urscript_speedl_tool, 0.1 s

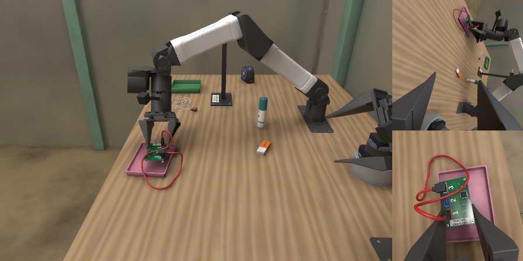R -110 415 675, -3 86 -50, -100 1 6, 49. L 234 262 440, -59 56 58, -8 -76 65, 75. Camera 455, -1 48 88, 100 2 0

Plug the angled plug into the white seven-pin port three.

speedl(in_tool([-0.009, -0.002, -0.003, 0.02, -0.01, 0.02]), a=5) # right
rq_move(122) # right
speedl(in_tool([0.000, 0.000, 0.000, 0.00, 0.00, 0.00]), a=5) # left
rq_move(1) # left
